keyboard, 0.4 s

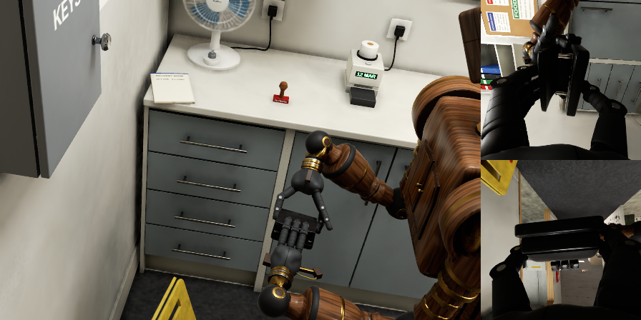R 286 1054 1176, -22 58 -79, 96 0 -27, 97, tips 0 -58 146, 23 62 147, 0 57 147, -23 89 140. L 273 1054 1120, 27 -5 96, -2 100 5, 56, tips 0 38 144, 23 -36 147, 0 -35 147, -23 -35 146. Camera 1949, 7 59 80, 99 -12 0

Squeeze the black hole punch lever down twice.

R> x15 L> d1 r4 w3 k4 j1 z10 thumb 0 11 0 index 0 -11 0 middle 0 -11 0 ring 0 -11 0
